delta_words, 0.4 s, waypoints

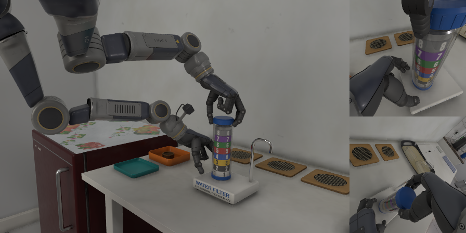R 144 175 825, 0 100 0, 96 0 -29, 52, tips 14 13 124, 24 80 125, 6 81 125, -10 41 57, -22 41 51. L 115 327 855, 36 84 -40, -73 -1 -68, 73, tips 15 -3 124, 24 -90 126, 6 -91 125, -10 -40 66, -22 -39 60. Base. Camera 388, 0 19 98, 100 -1 0

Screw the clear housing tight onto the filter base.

R right 1 near 1 cw 25 close 12t500499500i500501500m500501500r501500500l500500500 L right 0 close 1t500501500i500500500m500500500r500500500l501500499 B500500500
